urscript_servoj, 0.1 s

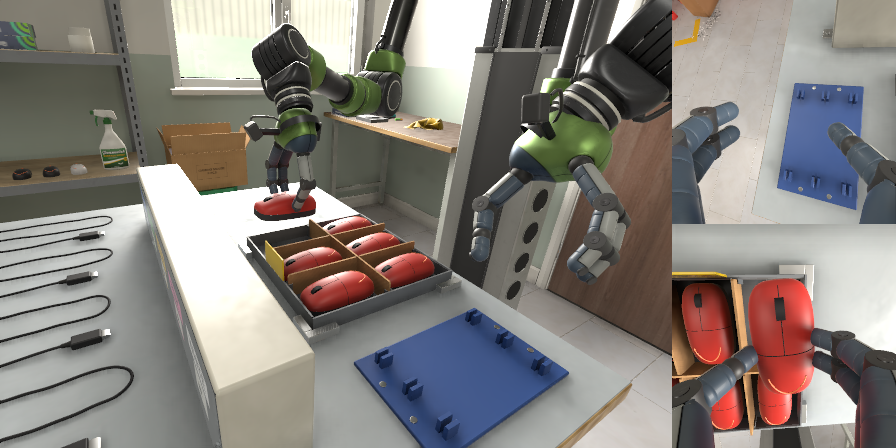R joints -24 18 91 32 -91 113, 542 29 109, 9 -7 -99, 8 -99 8, 44, tips 0 -31 144, 12 30 146, -12 31 146. L joints 39 -5 124 39 -104 53, 470 425 172, 58 30 -76, 10 -95 -30, 79, tips 0 49 146, 12 -48 146, -12 -48 147. Torso joints 647. Camera 792 585 333, -49 -77 -41, -85 52 4
servoj([-0.4121, 0.3087, 1.5905, 0.5543, -1.5944, 1.9710]) # right
rq_move(167) # right
set_thumb([0.000, -0.031, 0.144]) # right
set_index([0.012, 0.030, 0.146]) # right
set_middle([-0.012, 0.031, 0.146]) # right
servoj([0.6804, -0.0839, 2.1594, 0.6854, -1.8118, 0.9234]) # left
rq_move(94) # left
set_thumb([0.000, 0.049, 0.146]) # left
set_index([0.012, -0.048, 0.146]) # left
set_middle([-0.012, -0.048, 0.147]) # left
set_torso([0.647])

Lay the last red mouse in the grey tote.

servoj([-0.4013, 0.3285, 1.5025, 0.6065, -1.5315, 2.0415]) # right
rq_move(197) # right
set_thumb([0.000, -0.001, 0.133]) # right
set_index([0.012, 0.005, 0.139]) # right
set_middle([-0.012, 0.006, 0.139]) # right
servoj([0.6813, -0.0846, 2.1603, 0.6860, -1.8123, 0.9229]) # left
rq_move(93) # left
set_index([0.012, -0.048, 0.147]) # left
